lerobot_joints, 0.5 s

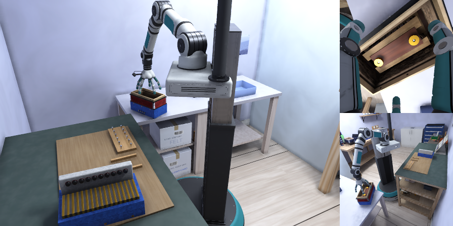R joints 58 62 82 1 37 64, 383 -504 841, 0 2 -100, -54 -84 -2, 158, tips 0 -89 147, 85 -27 147, 53 72 147, -53 72 147, -85 -28 147. Torso joints 800. Base. Camera 36 1231 1510, 10 -89 -44, -99 -10 -1
{"j1.pos": 57.6, "j2.pos": 62.2, "j3.pos": 81.7, "j4.pos": 1.0, "j5.pos": 36.7, "j6.pos": 64.2, "grip.pos": 100, "thumb_x.pos": 0.0, "thumb_y.pos": -89.1, "thumb_z.pos": 146.9, "index_x.pos": 84.8, "index_y.pos": -27.5, "index_z.pos": 146.8, "middle_x.pos": 52.5, "middle_y.pos": 72.3, "middle_z.pos": 146.6, "ring_x.pos": -52.5, "ring_y.pos": 72.1, "ring_z.pos": 146.9, "little_x.pos": -85.4, "little_y.pos": -27.6, "little_z.pos": 146.6, "t1.pos": 800.3, "forward.pos": 0.0, "left.pos": 0.0, "turn_left.pos": 0.0}

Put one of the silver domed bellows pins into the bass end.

{"j1.pos": 45.4, "j2.pos": 49.2, "j3.pos": 97.2, "j4.pos": 0.6, "j5.pos": 34.3, "j6.pos": 43.8, "grip.pos": 81, "thumb_x.pos": 0.0, "thumb_y.pos": -73.4, "thumb_z.pos": 147.1, "index_x.pos": 66.3, "index_y.pos": -21.7, "index_z.pos": 147.0, "middle_x.pos": 40.9, "middle_y.pos": 55.8, "middle_z.pos": 146.8, "ring_x.pos": -41.3, "ring_y.pos": 56.2, "ring_z.pos": 147.1, "little_x.pos": -66.4, "little_y.pos": -21.8, "little_z.pos": 146.8, "t1.pos": 800.3, "forward.pos": 0.0, "left.pos": 0.0, "turn_left.pos": 0.0}
